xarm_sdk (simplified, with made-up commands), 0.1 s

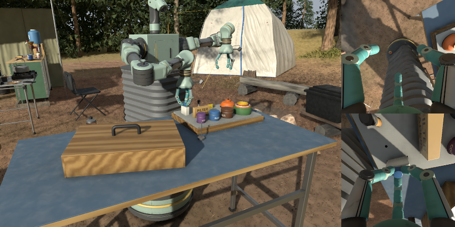R 363 -101 98, -1 1 -100, 42 -91 -1, 14, tips 0 -16 146, 14 7 146, -13 7 146. L 302 387 240, 0 0 -100, 96 -28 0, 85, tips 0 51 147, 44 -26 146, -44 -25 147. Base. Camera 1194 -1056 462, -67 67 -32, 72 70 -2
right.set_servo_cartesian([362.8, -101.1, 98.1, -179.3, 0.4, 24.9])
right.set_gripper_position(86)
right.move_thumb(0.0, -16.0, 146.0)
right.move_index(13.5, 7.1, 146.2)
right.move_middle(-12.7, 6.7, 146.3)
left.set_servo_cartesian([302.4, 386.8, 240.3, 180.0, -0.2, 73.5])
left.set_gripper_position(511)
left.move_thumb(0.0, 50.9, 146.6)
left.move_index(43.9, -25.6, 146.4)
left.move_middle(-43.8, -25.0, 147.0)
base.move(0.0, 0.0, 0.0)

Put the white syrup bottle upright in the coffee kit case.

right.set_servo_cartesian([362.5, -101.5, 94.7, -179.2, 0.4, 25.0])
right.set_gripper_position(3)
right.move_thumb(0.0, 0.0, 137.3)
right.move_index(-4.6, -4.7, 134.3)
right.move_middle(5.5, -6.0, 134.4)
left.set_servo_cartesian([302.4, 386.4, 240.5, 180.0, -0.3, 73.5])
left.set_gripper_position(515)
left.move_thumb(0.0, 51.4, 146.6)
left.move_index(44.2, -25.9, 146.4)
left.move_middle(-44.2, -25.1, 147.0)
